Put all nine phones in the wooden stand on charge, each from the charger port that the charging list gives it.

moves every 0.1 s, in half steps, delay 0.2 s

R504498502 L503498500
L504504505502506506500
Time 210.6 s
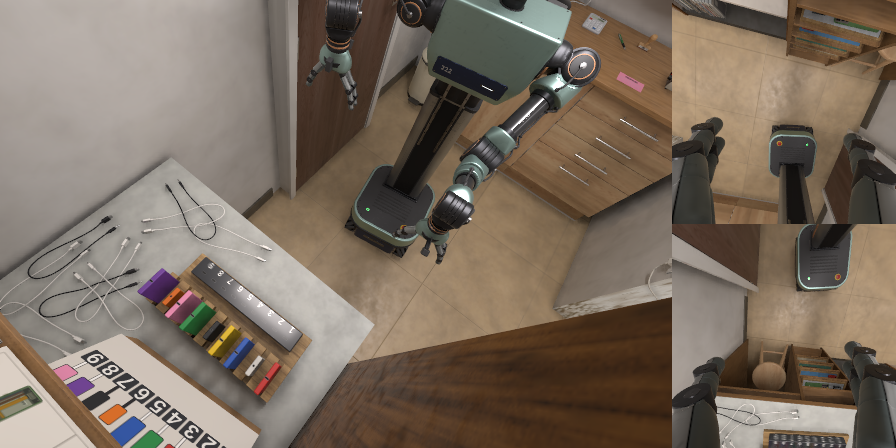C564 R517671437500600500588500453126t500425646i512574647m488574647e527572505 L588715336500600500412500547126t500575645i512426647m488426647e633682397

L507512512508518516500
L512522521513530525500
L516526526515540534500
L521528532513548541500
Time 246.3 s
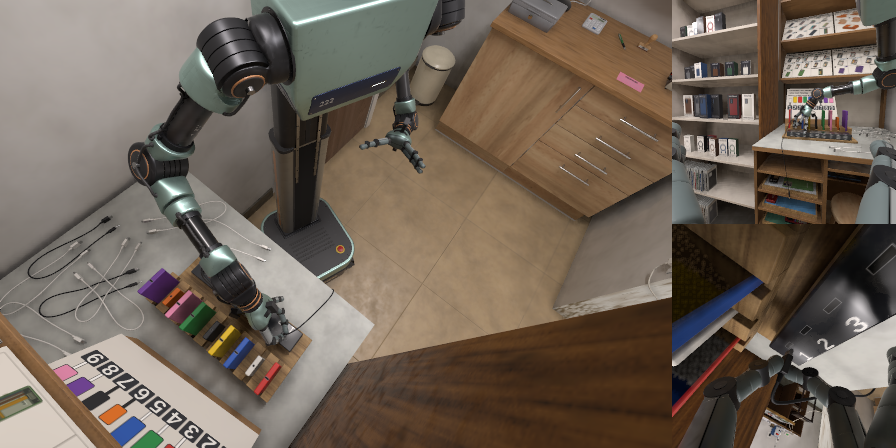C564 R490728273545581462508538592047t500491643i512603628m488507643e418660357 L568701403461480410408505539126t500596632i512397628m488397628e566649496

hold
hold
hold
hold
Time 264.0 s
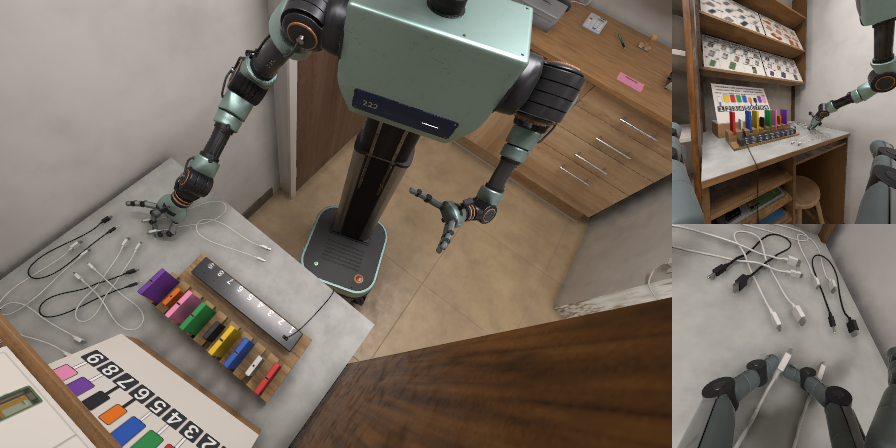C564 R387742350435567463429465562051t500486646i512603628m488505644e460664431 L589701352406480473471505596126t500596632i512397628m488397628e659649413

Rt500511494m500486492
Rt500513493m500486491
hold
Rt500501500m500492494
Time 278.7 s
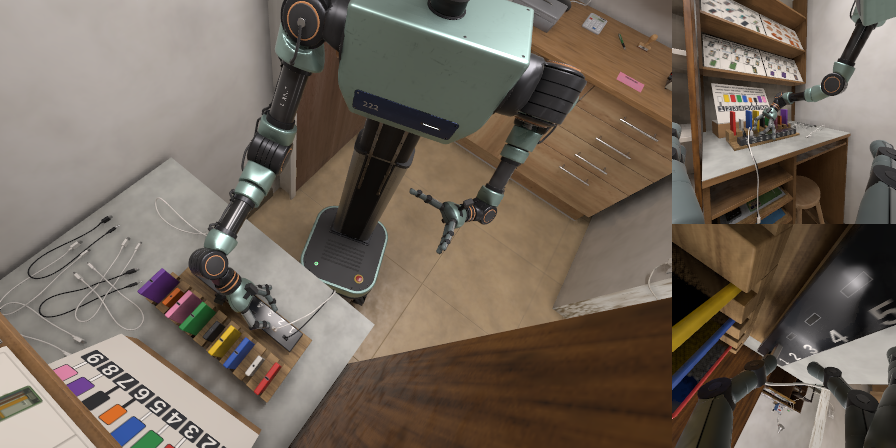C564 R481728283556572459511543590067t500484645i512603628m488533648e478671379 L589701352406480473471505596126t500596632i512397628m488397628e659649413

R544434513469462494500m500492499
R558446491461454494500m500495500
R562456477456454495500
R560456476452454496500
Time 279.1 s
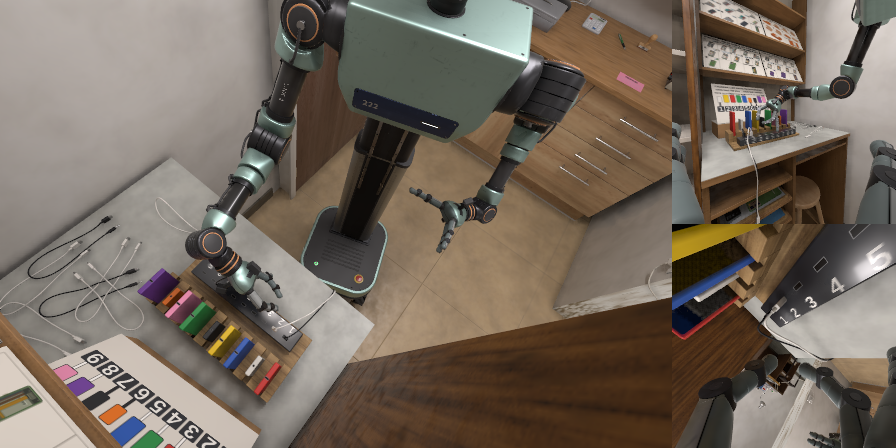C564 R485714291564565459496556583062t500484645i512603628m488524647e477673388 L589701353406480473471505596126t500596632i512397628m488397628e659649413

R557448487449458495500
R556438495447462492500
R550444495450468493500
R547456487452472493500
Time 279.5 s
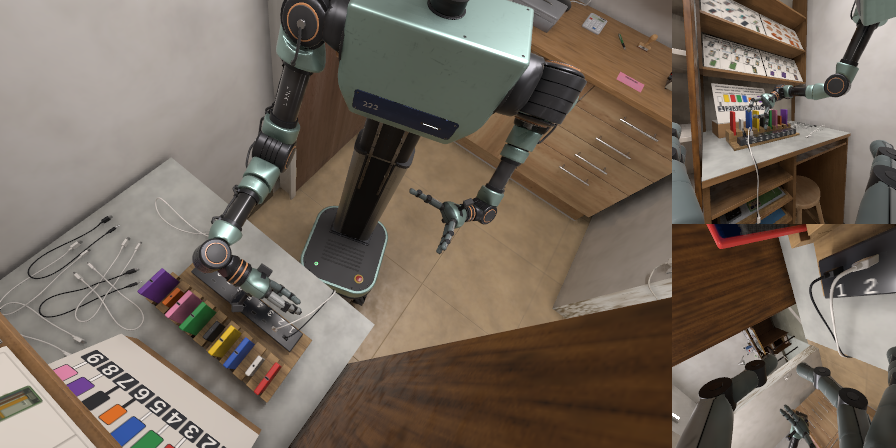C564 R500702286581546464474584548061t500484646i512603628m488521647e480673382 L589701352406480473471505596126t500596632i512397628m488397628e659649413

R534482482466480494500
R519506479483490498500
R507510486
hold
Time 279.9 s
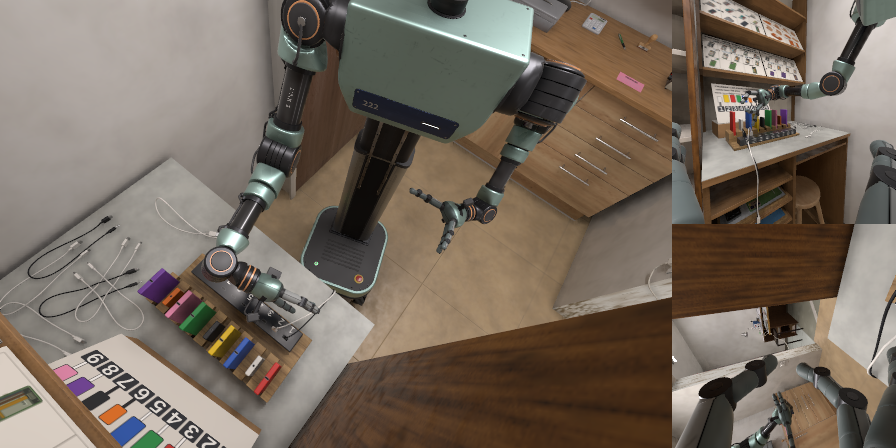C564 R509695283589533468472594517061t500484646i512603628m488521647e484672377 L589701352406480473471505596126t500596632i512397628m488397628e659649413

hold
hold
R500498503499500498500
R501500502
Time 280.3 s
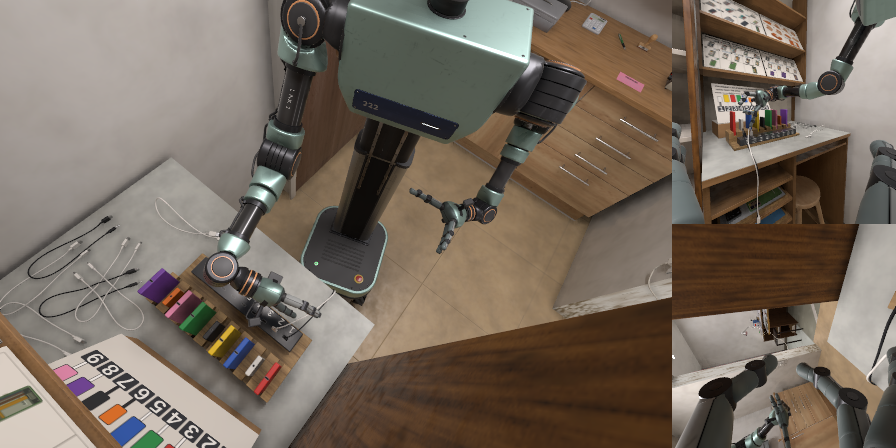C564 R509696282589533468471594516061t500484646i512603628m488521647e484671375 L589701352406480473471505596126t500596632i512397628m488397628e659649413

R509514498
R517528496
R522532495
R523532496
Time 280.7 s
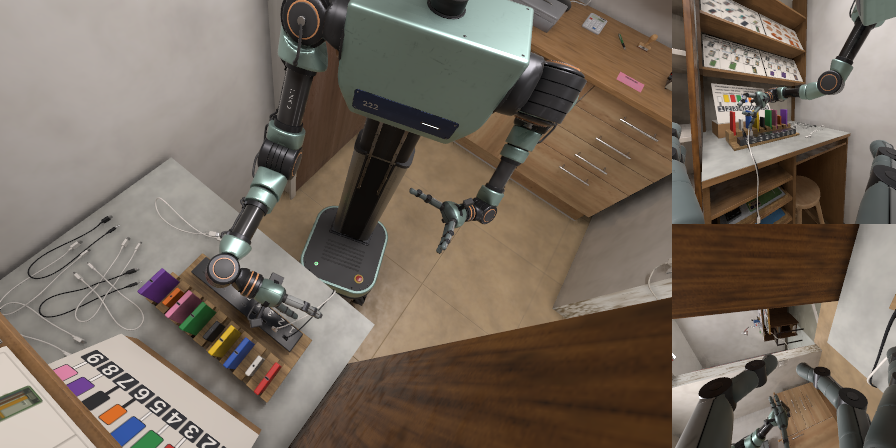C564 R511698281589532468472595515061t500484646i512603628m488521647e485671375 L589701352406480473471505596126t500596632i512397628m488397628e659649413

R522532498
R519530497
R517528496
R516526497
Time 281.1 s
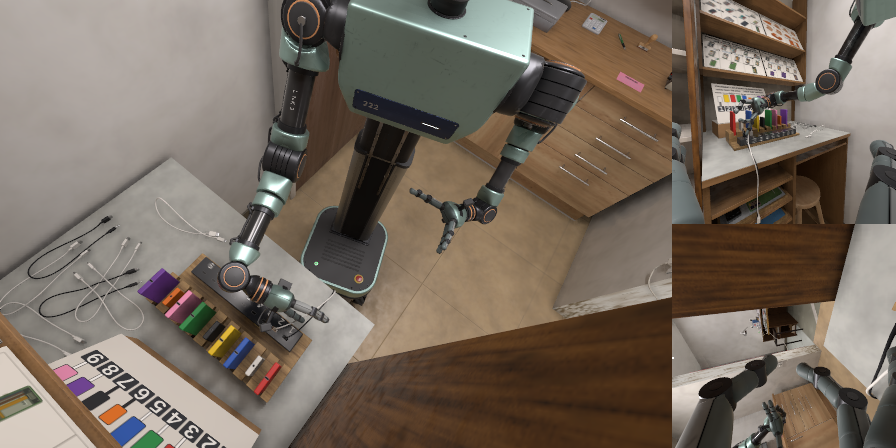C564 R516705280589532468472595515061t500484646i512603628m488521647e488670373 L589701352406480473471505596126t500596632i512397628m488397628e659649413

R515526506
R514528514
R510532525
R508530532
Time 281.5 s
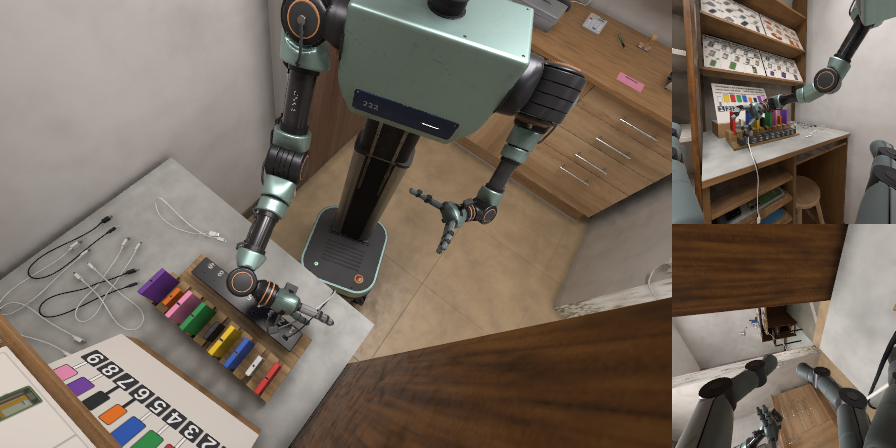C564 R519711279589532468472595515061t500484646i512603628m488521647e490670371 L589701352406480473471505596126t500596632i512397628m488397628e659649413

R508528540
R510520544
R512514552
R513510559
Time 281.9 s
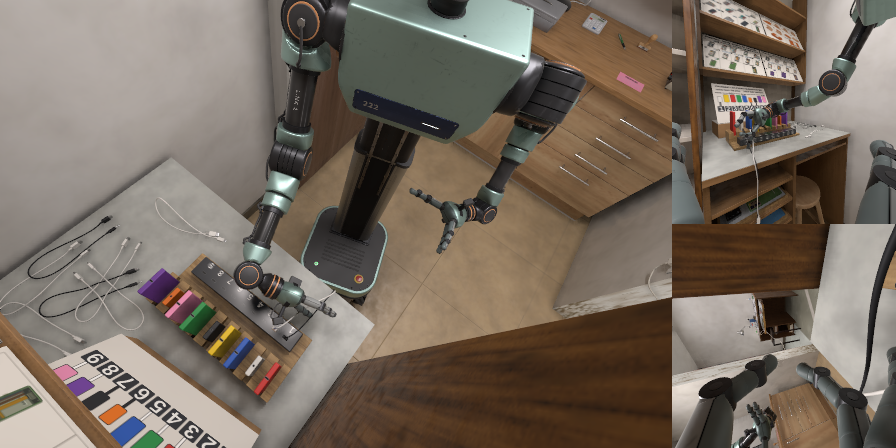C564 R521718287589532468472595515061t500484646i512603628m488521647e492672376 L589701352406480473471505596126t500596632i512397628m488397628e659649413

R513506562
R513504559500500500500
R516504557
R517500551
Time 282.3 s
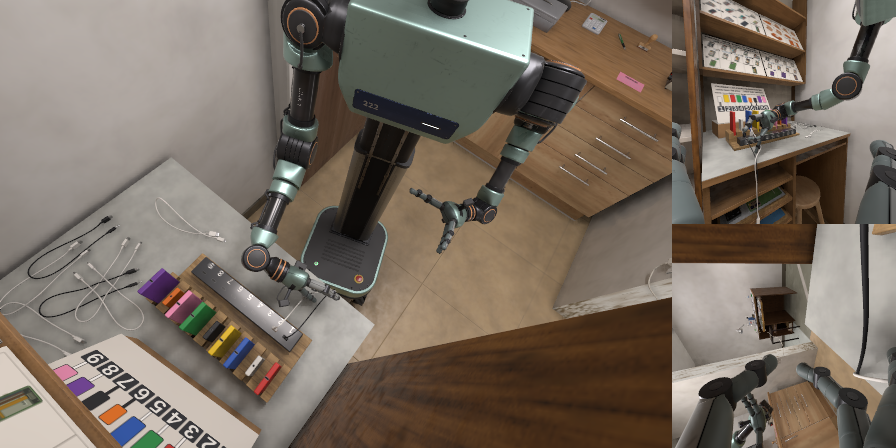C564 R524720299589532467471595515061t500484646i512603628m488521647e495677388 L589701352406480473471505596126t500596632i512397628m488397628e659649413

R515498550
R517500551
R518504547
R520504540
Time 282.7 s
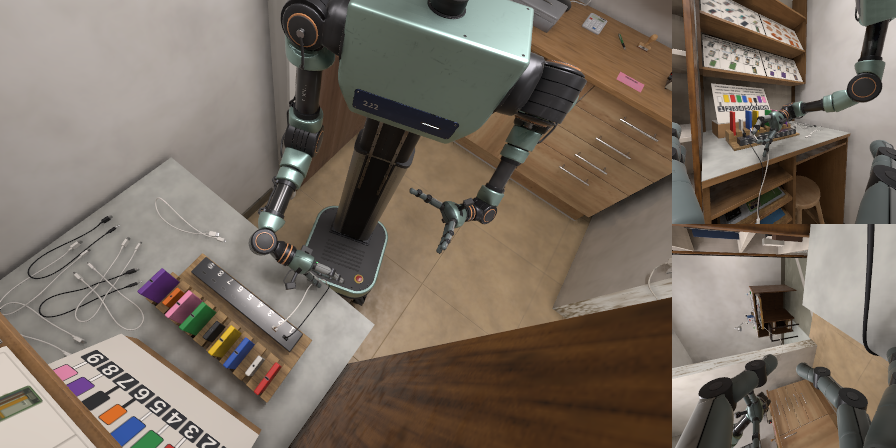C564 R527721309589533468471594515061t500484646i512603628m488521647e499679400 L589701352406480473471505596126t500596632i512397628m488397628e659649413

R520498533
R520488525
R523474518
R520468512
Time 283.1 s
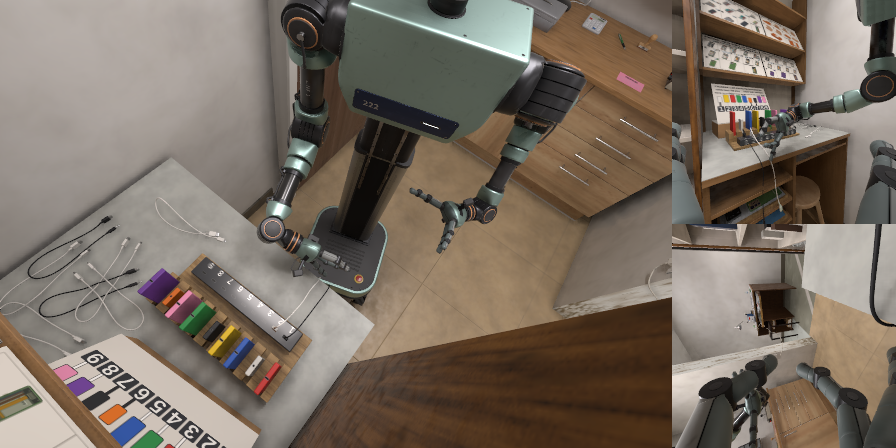C564 R532721318589532467471595515061t500484646i512603628m488521647e503679409 L589701352406480473471505596126t500596632i512397628m488397628e659649413

R511480507
hold
hold
hold
